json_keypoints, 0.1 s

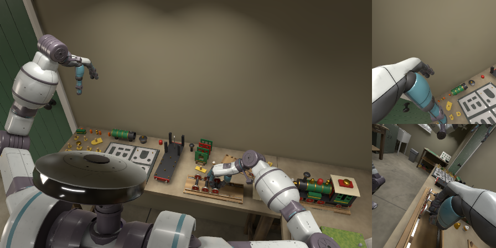R 603 -276 43, -2 17 -98, 4 98 17, 9, tips 21 42 153, 34 70 155, 9 72 154. L 728 394 475, 0 0 -100, -100 0 0, 119, tips 22 14 152, 33 -129 154, 9 -130 154. Base. Camera -212 -284 1115, 75 15 -64, 21 -98 1
{"right": {"points": [605.5, -296.8, 161.6, 602.6, -290.3, 41.0, 603.9, -261.7, 46.0], "thumb": [20.6, 41.8, 153.0], "index": [33.5, 70.4, 154.6], "middle": [9.1, 72.0, 154.3]}, "left": {"points": [727.5, 394.4, 595.5, 658.4, 394.0, 475.2, 797.4, 394.0, 475.7], "thumb": [21.5, 13.7, 151.9], "index": [33.2, -129.4, 153.7], "middle": [8.9, -130.1, 154.5]}, "base": [0.0, 0.0, 0.000]}

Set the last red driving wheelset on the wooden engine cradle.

{"right": {"points": [605.0, -296.9, 161.1, 602.3, -285.9, 41.2, 603.2, -266.3, 44.7], "thumb": [22.6, 49.8, 151.0], "index": [32.5, 63.7, 152.9], "middle": [9.1, 69.0, 153.3]}, "left": {"points": [727.4, 394.3, 595.5, 658.3, 393.9, 475.3, 797.3, 393.9, 475.7], "index": [32.9, -129.6, 153.6], "middle": [9.0, -130.1, 154.5]}}
